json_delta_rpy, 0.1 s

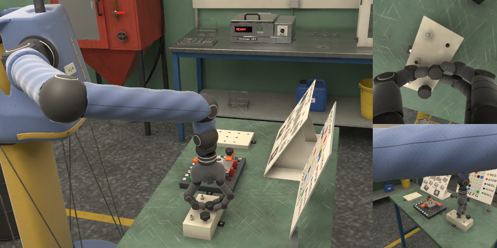R 725 -436 62, 1 0 -100, 98 20 1, 22, tips 0 -24 158, 15 21 160, -15 21 160. Base. Camera 871 -1678 945, -15 90 -42, 99 14 -6

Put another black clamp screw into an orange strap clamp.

{"arm": {"grip": 0.05}}
